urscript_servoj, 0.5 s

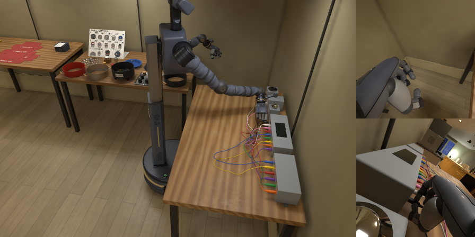R joints 43 2 -13 36 -46 -97 120, 594 -382 881, 4 -40 -91, -31 -87 37, 0, tips 19 35 106, 19 55 108, 7 45 63, -10 43 56, -22 42 51. L joints -11 35 17 128 35 -78 42, 440 351 1024, 14 -31 -94, -91 -42 0, 12, tips 17 -27 107, 17 -66 108, 6 -44 74, -10 -40 66, -21 -39 60. Torso joints 831. Base. Camera -182 -1757 2032, 11 79 -60, 99 -14 -1
servoj([0.7433, 0.0426, -0.2250, 0.6304, -0.8013, -1.7007, 2.0860]) # right
rq_move(255) # right
set_thumb([0.019, 0.035, 0.106]) # right
set_index([0.019, 0.055, 0.108]) # right
set_middle([0.007, 0.045, 0.063]) # right
set_ring([-0.010, 0.043, 0.056]) # right
set_little([-0.022, 0.042, 0.051]) # right
servoj([-0.1985, 0.6142, 0.2977, 2.2395, 0.6127, -1.3643, 0.7296]) # left
rq_move(222) # left
set_thumb([0.017, -0.027, 0.107]) # left
set_index([0.017, -0.066, 0.108]) # left
set_middle([0.006, -0.044, 0.074]) # left
set_ring([-0.010, -0.040, 0.066]) # left
set_little([-0.021, -0.039, 0.060]) # left
set_torso([0.831])
set_base([0.000, 0.000, 0.0000])

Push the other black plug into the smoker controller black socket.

servoj([0.8454, 0.0268, -0.2210, 0.4414, -0.7986, -1.6331, 2.1414]) # right
rq_move(254) # right
set_thumb([0.021, 0.061, 0.089]) # right
set_index([0.025, 0.031, 0.088]) # right
set_ring([-0.010, 0.043, 0.055]) # right
set_little([-0.021, 0.042, 0.051]) # right
servoj([-0.1909, 0.6147, 0.2900, 2.2346, 0.6089, -1.3662, 0.7313]) # left
set_middle([0.007, -0.044, 0.074]) # left
set_base([0.000, 0.000, 0.0003])
